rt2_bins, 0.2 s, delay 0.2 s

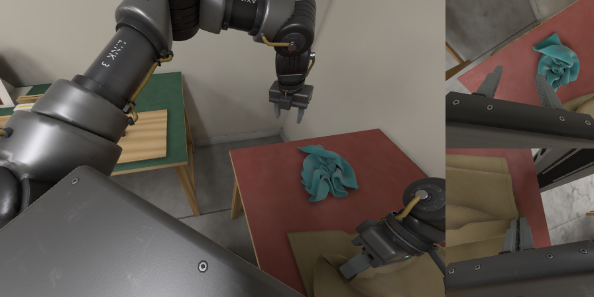R 261 -190 131, -48 18 -86, -52 73 45, 4. L 610 48 184, 19 -19 -96, -9 -98 18, 61. Base. Head 28 52. Camera 116 35 575, 54 29 -79, 47 -88 0

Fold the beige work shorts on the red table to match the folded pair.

0 127 127 127 128 128 128 252 128 127 128 128 128 128 115 128 128 128 128 128
